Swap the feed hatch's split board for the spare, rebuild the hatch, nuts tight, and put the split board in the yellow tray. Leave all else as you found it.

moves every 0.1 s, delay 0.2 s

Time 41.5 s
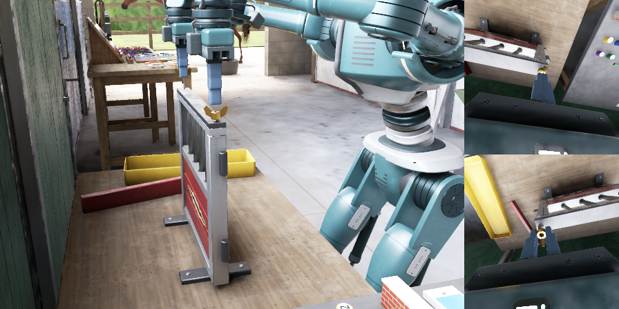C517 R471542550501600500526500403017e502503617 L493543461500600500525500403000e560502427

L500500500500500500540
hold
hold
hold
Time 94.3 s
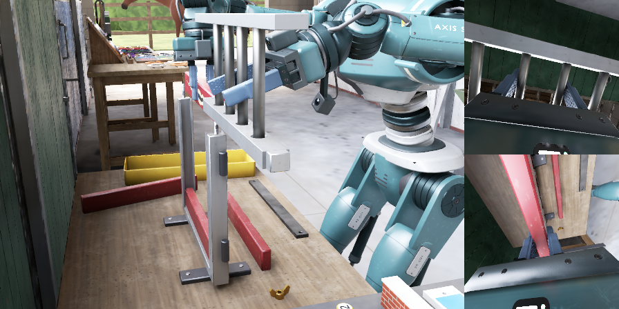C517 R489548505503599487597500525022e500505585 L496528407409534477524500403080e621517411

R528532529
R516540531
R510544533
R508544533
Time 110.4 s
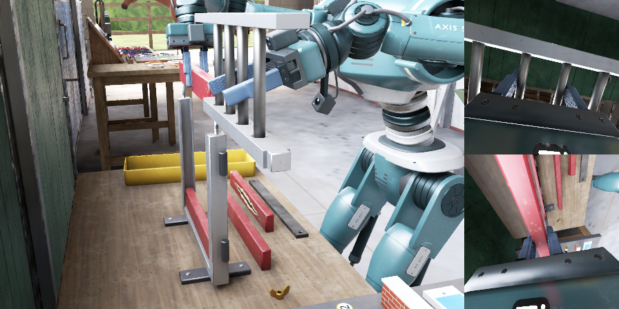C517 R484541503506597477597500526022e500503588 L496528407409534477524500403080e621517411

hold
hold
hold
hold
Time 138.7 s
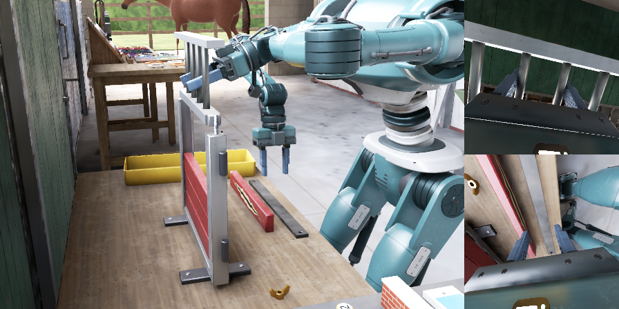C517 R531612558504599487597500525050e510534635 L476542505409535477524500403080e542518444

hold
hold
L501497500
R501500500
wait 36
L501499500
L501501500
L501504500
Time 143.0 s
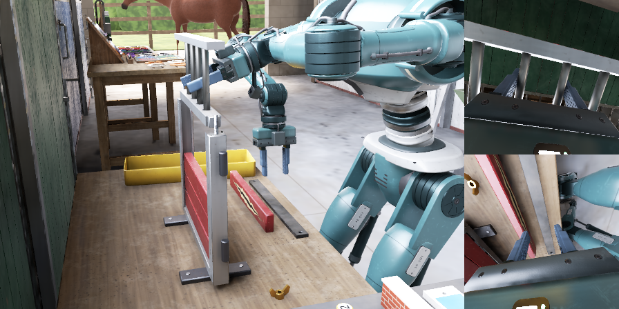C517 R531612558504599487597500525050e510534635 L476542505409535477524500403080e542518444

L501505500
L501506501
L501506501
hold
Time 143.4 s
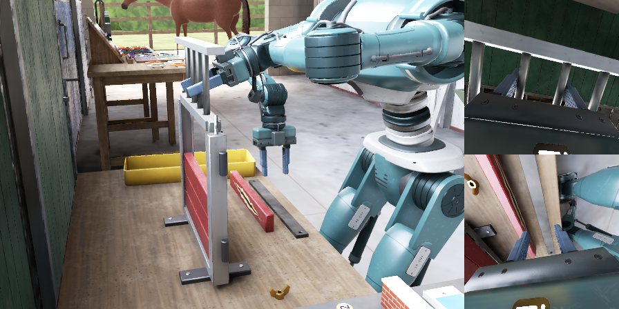C517 R531612558504599487597500525050e510534635 L476544505409535477524500403080e542520444

hold
hold
hold
hold
hold
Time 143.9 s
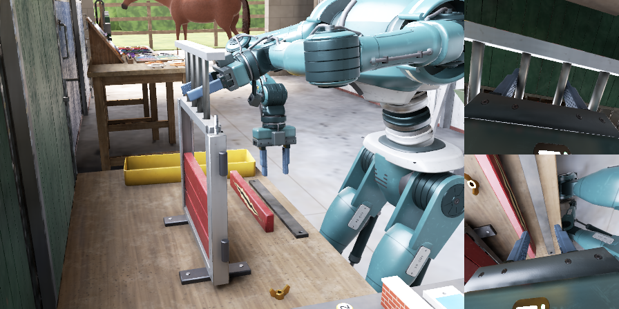C517 R531612558504599487597500525050e510534635 L476546505409535477524500403080e542521444

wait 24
L501516500e500507501
L501535500e500516502
L501547500e500522504
L501543500e501523504
L502532501e501517503
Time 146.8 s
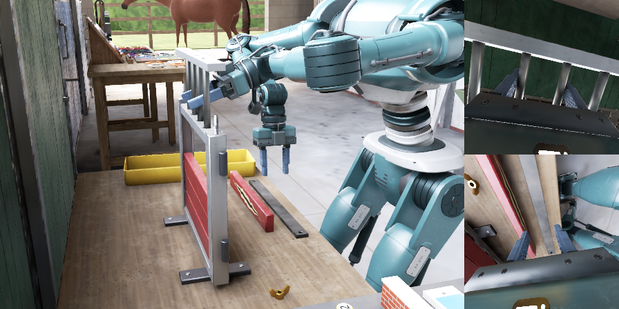C517 R531612558503599487597500525050e510534635 L476553505409535477524500403080e542524444

L501520501e500510503
L501511501
L501510500
L502506500
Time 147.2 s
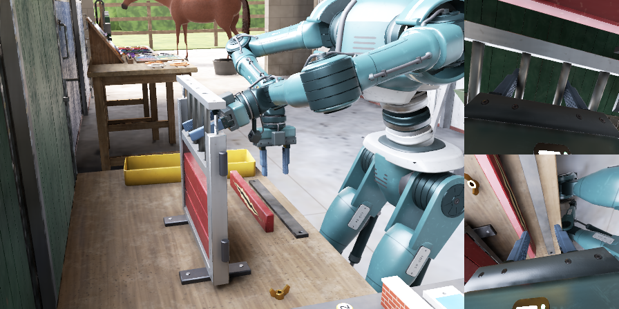C517 R531612558503599487597500525050e510534635 L476568505409535477524500403080e542532446

hold
hold
hold
hold
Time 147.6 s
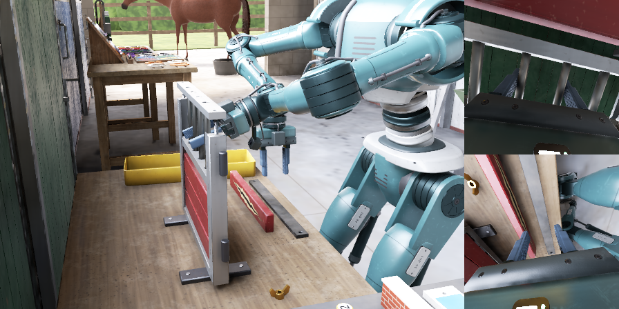C517 R531612558504599487597500525050e510534635 L476572505409535477524500403080e542534446

hold
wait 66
R496508518
R492515536
R491519546
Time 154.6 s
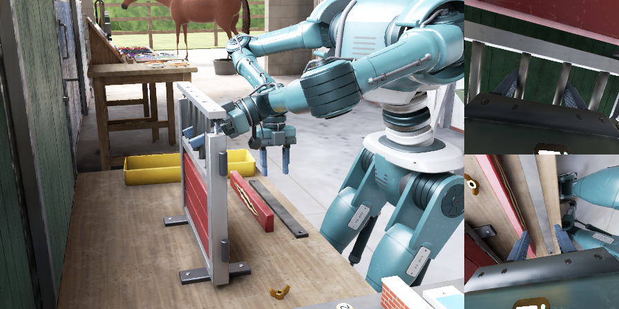C517 R531612559503599487597500525050e510534635 L476572505409535477524500403080e542534446

R491518545500499500500
R491518544e527489531
R491518544
R491518544
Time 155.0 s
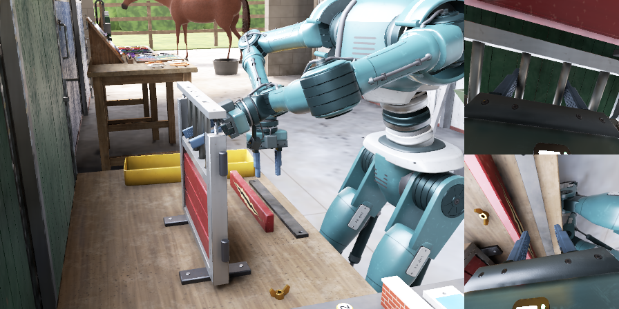C517 R526620577504599486597500526050e520532650 L476572505409535477524500403080e543534446

R492517541
R495511526
R498504510
R500500501
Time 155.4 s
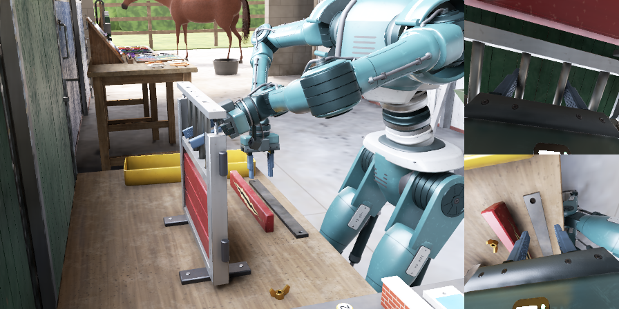C517 R522628594503599486597500525050e531528661 L476572505409535477524500403080e543534446

hold
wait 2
R500499499
hold
R500500499
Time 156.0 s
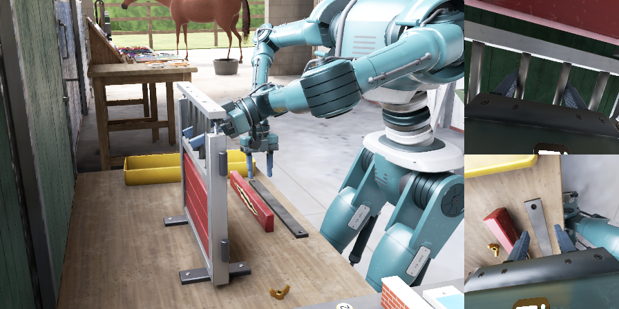C517 R522628595503599486597500525050e533528662 L476572505409535477524500403080e542534446

hold
R500500500
hold
hold
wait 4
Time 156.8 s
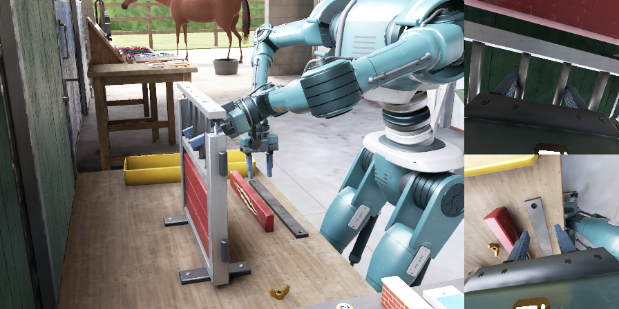C517 R522628594503599486597500525050e532528661 L476572505409535477524500403080e542534446

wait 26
R504498481502500500500 L500505500
R508495461504500501503 L500514500
R511494450505500502500e459518459 L501520500
R511494451505500502500 L501516501
R510494451505500502500 L502509501
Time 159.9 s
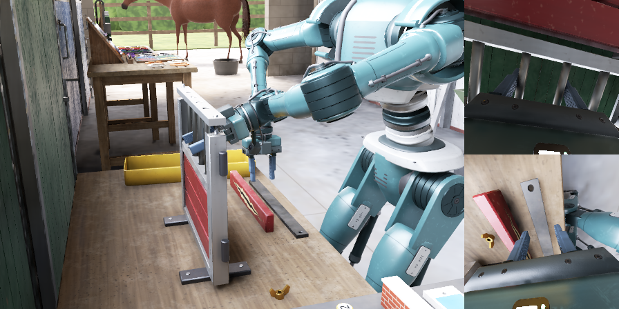C517 R524627584503599490597500526050e526531656 L476576505409535477524500403080e543536447

R510496453505500501504 L502503500499500500500
R508507462504500501500
R506518474503500501500
R503527487
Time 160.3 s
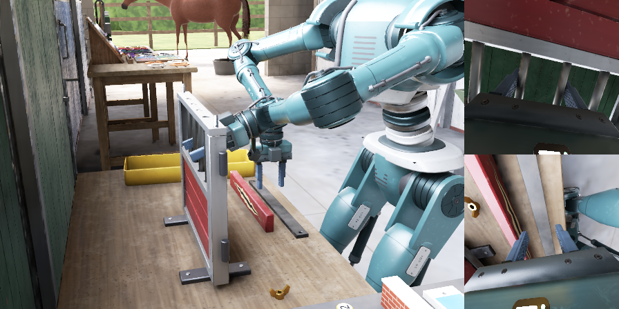C517 R529625565500600498597500526054e511539635 L476579505409534477524501403080e543538447

R501529496
R501520501500500500500
hold
hold
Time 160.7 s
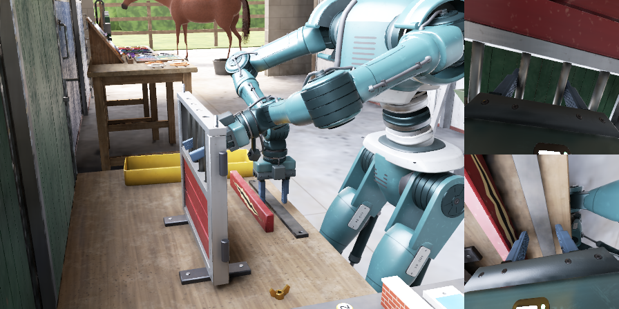C517 R530636560500600500597500525054e509547625 L476579505409534477524501403080e543539447

R499499500500500500460
R499499500500500500460
R500500500500500500460
R500500500500500500460
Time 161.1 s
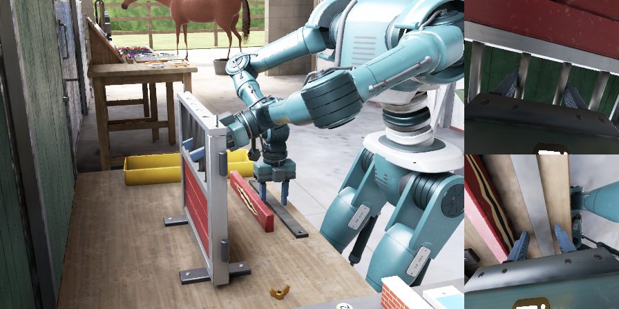C517 R530636560500600500597500525046e510548624 L476579505409534477524501403080e543539447

R499500500500500500467
hold
R500498500
R500486500e496490501
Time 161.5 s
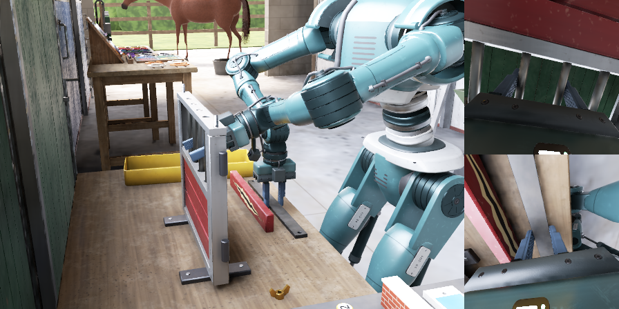C517 R530636560500600500597500526031e510548624 L476579505409534477525501403080e543539447

R500475499
R500479499
R500491500
hold
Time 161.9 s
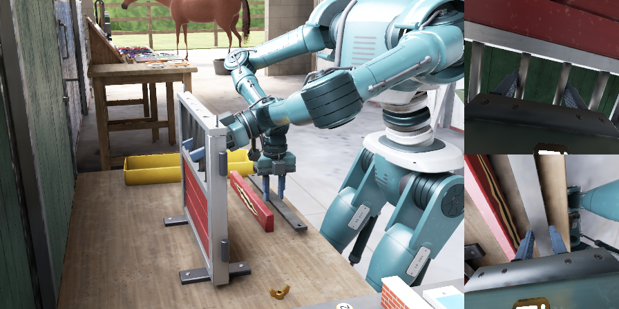C517 R530630560500600500597500526031e509545625 L476579505409534477525501403080e543539447

hold
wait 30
L501503500499500499516
hold
L501502500
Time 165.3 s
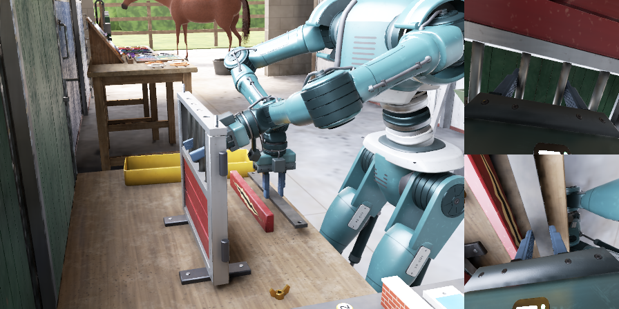C517 R530630560500600500597500526031e508544625 L476579505409534477525501403080e543539447

hold
L502500501500500500503
L515495504e499497500
L533489507500500500497e500497499
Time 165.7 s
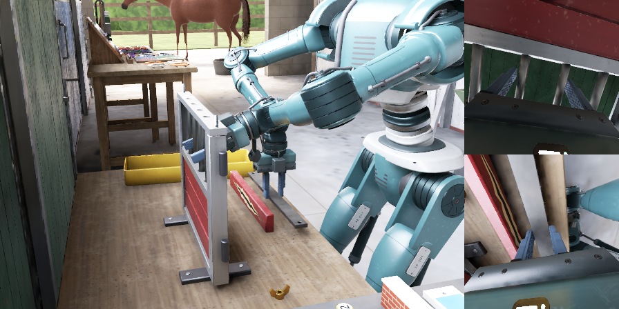C517 R530630560500600500597500526031e508544625 L477580505409535477525500403096e543539448

L542490499501500496500e506497490
L542498486503500490493e514496478
L535507472504500485500e523493467
L530513464504500482493e530489461
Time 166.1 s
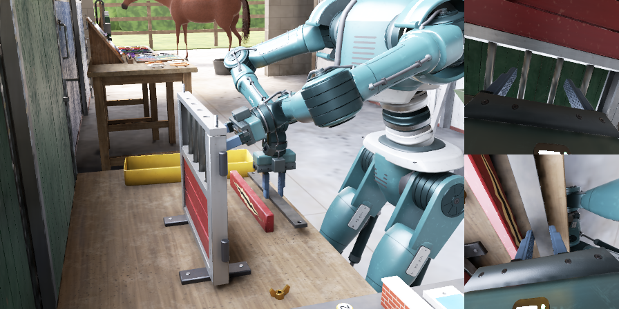C517 R530629560500600500597500526031e508544625 L488576507410536478524500403096e544538446

R500498500 L527516461504500481500e536488460
R500497499 L527517461505499481494e539487462
R494482492 L526518462505499481500e541486465
R487463483 L524519463505499481494e541486470
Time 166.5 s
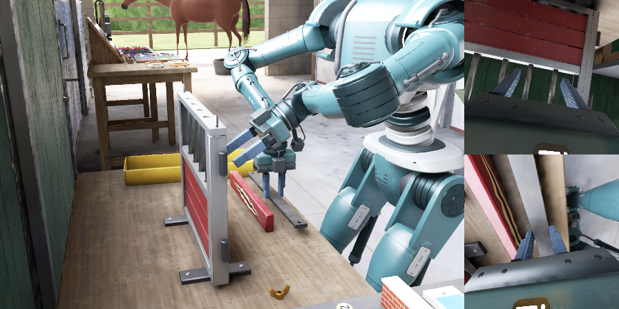C517 R530629560500600500597500526031e508544625 L501581493421558481524500403082e556534431

R482450477 L522523464505499481500e539489476
R482449476 L520526466505499481494e534490482
R482449476 L518530469505498481500
R483449476499501500500 L515533471506497482495
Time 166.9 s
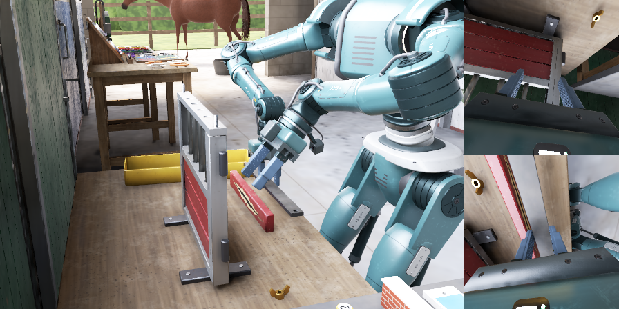C517 R526617554500600500597500526031e505537622 L511589478440578485525501403070e573528418

R482449477 L513538473506497481500
R482449477 L511539475505497481495
R482450477 L509540476505496482500
R482450477 L509540477506496482495
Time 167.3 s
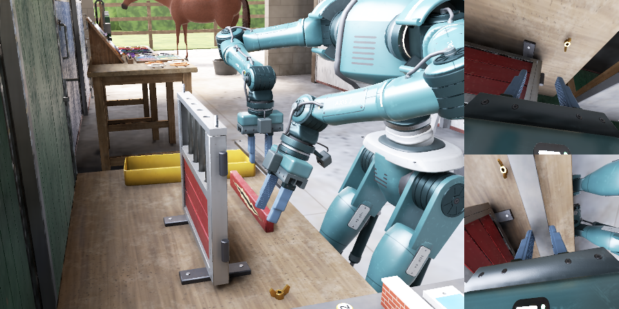C517 R519596545500600500597500525031e501527617 L518602466463592490528501404059e582527415

R482449477e496472481 L510540476506496482500e491506504
R482449477e498471480 L509538477505496482500
R482449477e499474480 L506526484504498488500
R482449477e501474478
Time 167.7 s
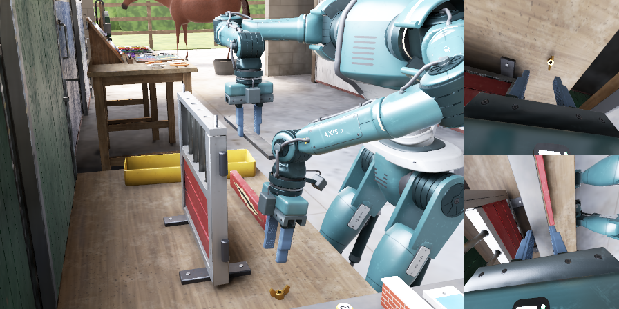C517 R512575535500600500597500525031e499516610 L522619456489599497534501406049e580530415

R481450476 L501501499500500499500
R480453474
R473463470
R466474466 L500500500
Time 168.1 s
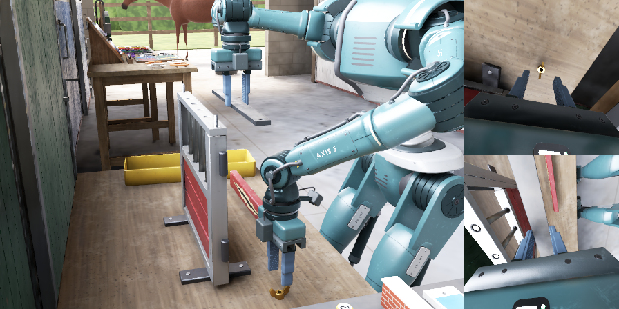C517 R504554525500600500597500526031e500505601 L524626452500600500536500407049e578532417

R460487464
R458496464
R471501475
R487501490
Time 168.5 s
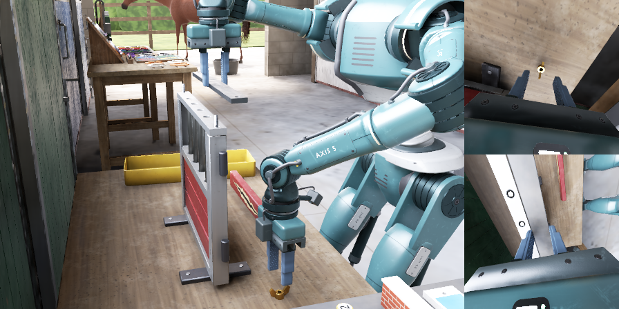C517 R491542511501600500597500526031e502500585 L523626452500600500536500407049e578532417

hold
hold
hold
hold
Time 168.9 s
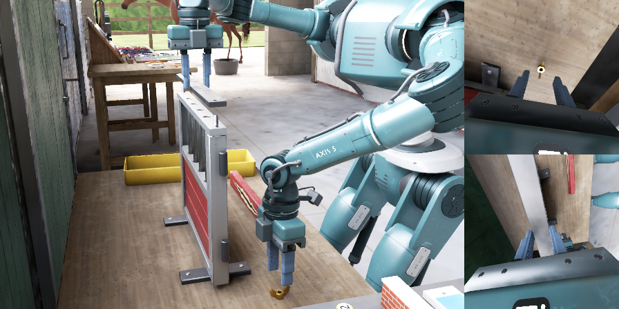C517 R484542505500600499597500526031e503501577 L523626452500600500536500407049e578532417

R500500500
hold
R500500499
hold
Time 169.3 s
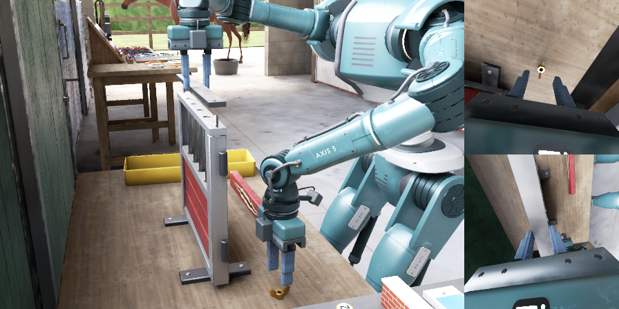C517 R483543505500600499597500526031e503501577 L523626452500600500536500407049e578532417

R500499500
hold
R500500501
R500504501e499499500
R500508501e499500502
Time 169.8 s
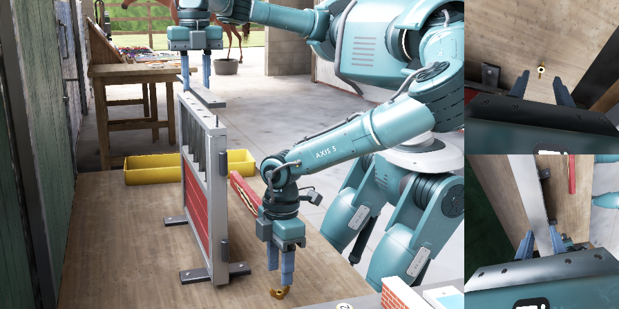C517 R483543505500600499597500526031e503501577 L523626452500600500536500407049e578532417

R500509500
R500509500
R500508500
R501510500
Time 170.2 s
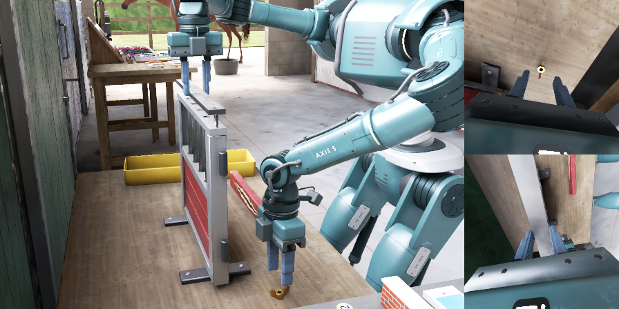C517 R483546505500600499597500525031e503502578 L523626452500600500536500407049e578532417

R501512500
R500512500
hold
hold
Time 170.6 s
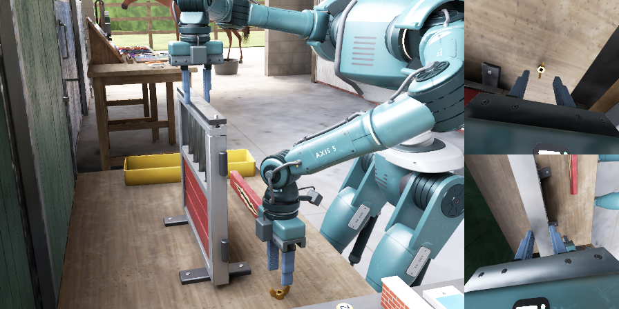C517 R483551505500600499597500526031e502504578 L523626452500600500536500407049e578532417

hold
R500502500500500500512
hold
hold
hold
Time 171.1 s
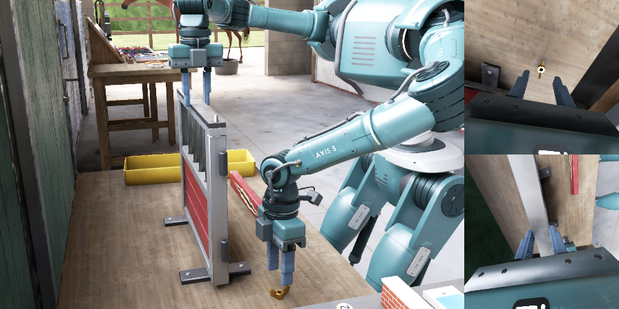C517 R483552505500600500597501525033e502505578 L523626452500600500536500407049e578532417

R503495503500501500504
R509483510
R518475520
R528478531e496487535
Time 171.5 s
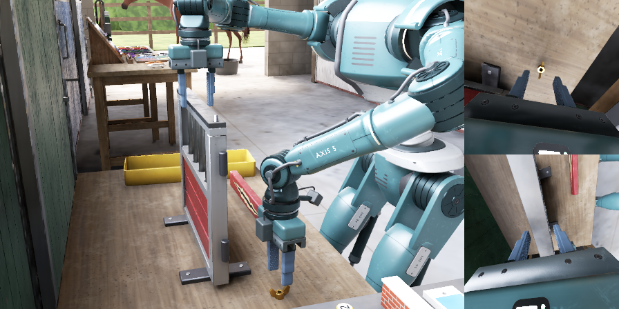C517 R484552505500600500597500525047e502505579 L523626452500600500536500407049e578532417

R533488539e496492542
R533497544e498496547
R527508543500501499500
R516524540
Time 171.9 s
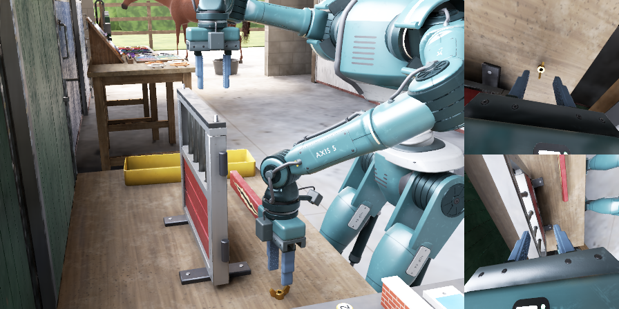C517 R494544517499600500597501525047e500501592 L523626452500600500536500407049e578532417

R506539536
R498547532
R495549528
R494549527
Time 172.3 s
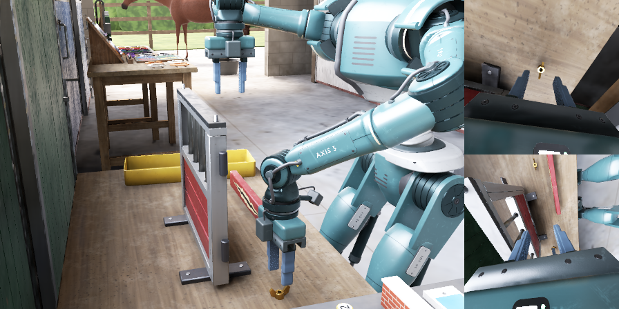C517 R501552534499600499597501524047e500505610 L523626452500600500536500407049e578532417

R494549528501501500500e506522525
R493549528e508520524
R493548527e509520524
R493549528e510520523
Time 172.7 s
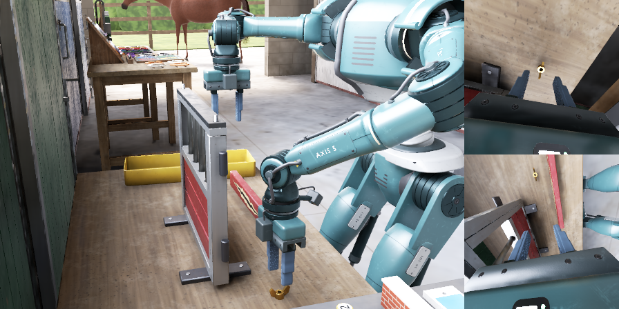C517 R498573546500600500597500523047e502516621 L523626452500600500536500407049e578532417

R494548528
R494549528
R493548527500501500500
R493548528
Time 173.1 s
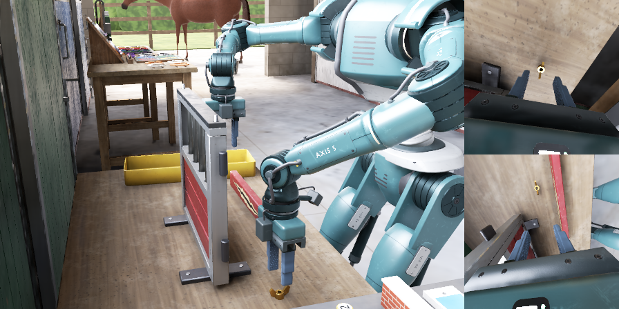C517 R495593557500600500597500523047e506524631 L523626452500600500536500407049e578532417

R494548528
R494548527
R495541523e506511505
R497523514e502504501
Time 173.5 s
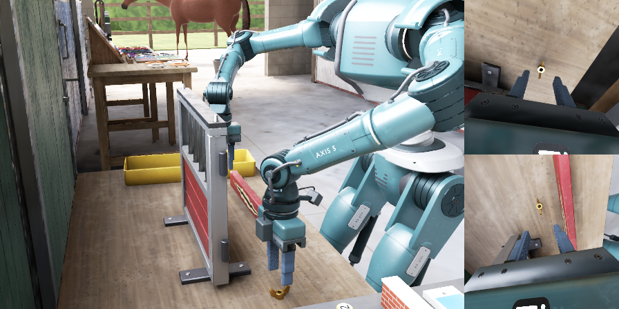C517 R492614568500600500598500521047e511533637 L523626452500600500536500407049e578532417

Re501501501
hold
hold
hold
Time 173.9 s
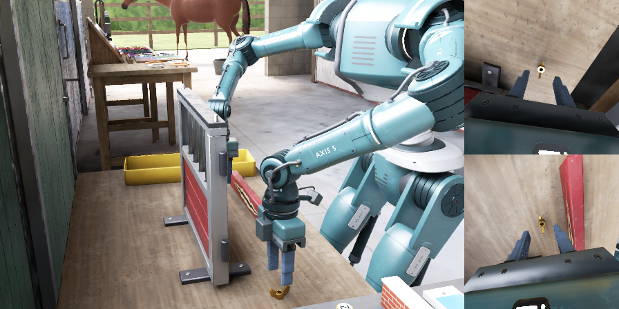C517 R491625575500600499598500521047e512536639 L523626452500600500536500407049e578532417

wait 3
R500512500 L500513500
R500525500 L500526501
R500530501 L500530501
R500524500 L500523500
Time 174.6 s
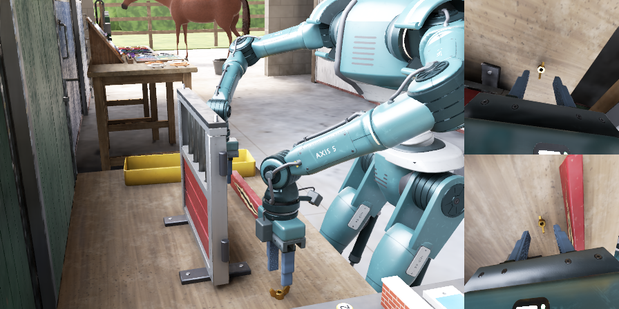C517 R491626574499600499598501521047e513536638 L523628452500600500536500407049e577533417

R500514500 L500513500
L500505500
hold
R500500500500500500460 L500500500500500500460
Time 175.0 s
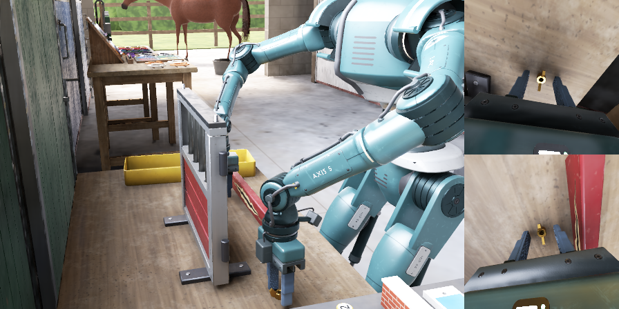C517 R491636575500600500598500521047e512541636 L524638452500600500536500407049e575538420

R500500500501500500460 L500500500500500500460
R500500500501500500460 L500500500500500500460
R500499500500500500463 L500500500500500500462
hold
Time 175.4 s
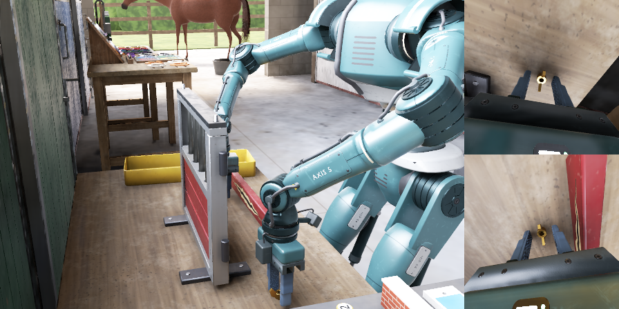C517 R491636575500600500598500521037e512542635 L523638452500600500536500407039e575538420

hold
hold
hold
R500498500 L500498500
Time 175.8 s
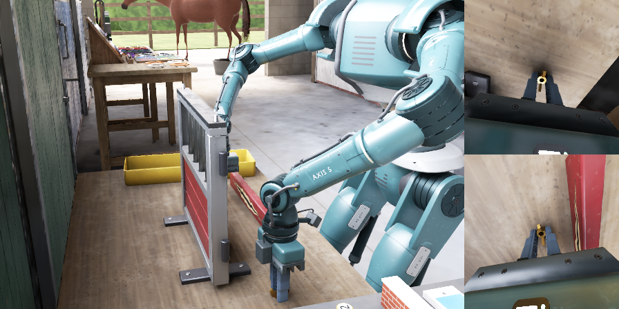C517 R491636575500600500598500521017e512542635 L523638452500600500536500407017e575538420

R500487500 L500486500
R500476500 L500476500
R500480500 L500480500
hold
hold
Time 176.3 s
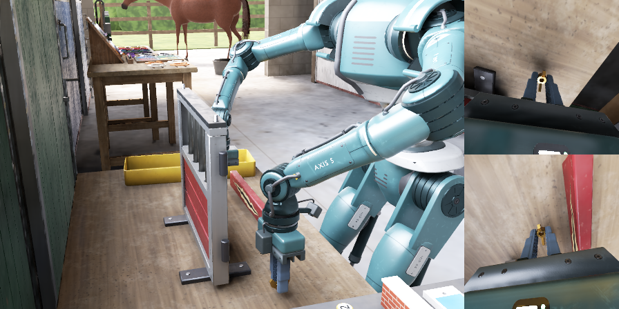C517 R491630575499600500598501521017e513539637 L523631452500600500536500407017e576536418

hold
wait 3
R500501500
hold
hold
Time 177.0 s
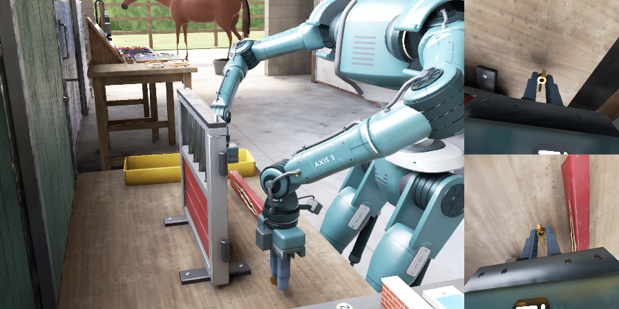C517 R491629575500600500598500521017e513538638 L523631452500600500536500407017e577535418

hold
R501478497 L498476502
R501455494e498478507 L496452505500501500500e506478493
R501443492 L494439506500502500500e506474493
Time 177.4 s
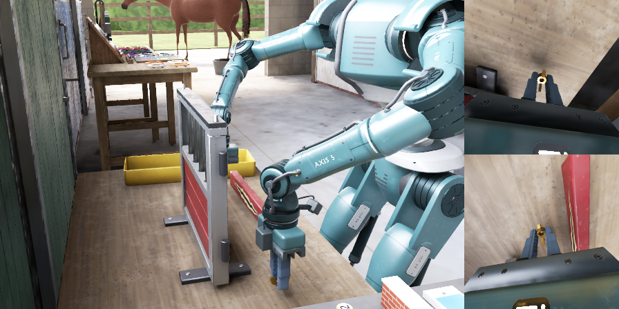C517 R491629575500600500598500521017e513538638 L524630452500600500536500407017e577535418

R502445493 L495442505500502500500e507477494
R501446492 L494442505500502500500e504476496
R501446493 L494442506
R501445492500499499500 L495442506500502499500
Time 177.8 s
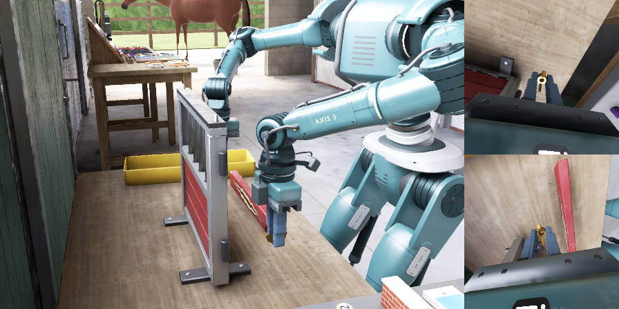C517 R492606572499600500598500522017e512529641 L521606454499600500534500406017e580526415

R501445493 L495442506
R501446492 L495442505500502500500
R501446493e498476497 L495442506500502500500e499490500
R501446492500499500500e498475495 L494442506500502500500e496478502
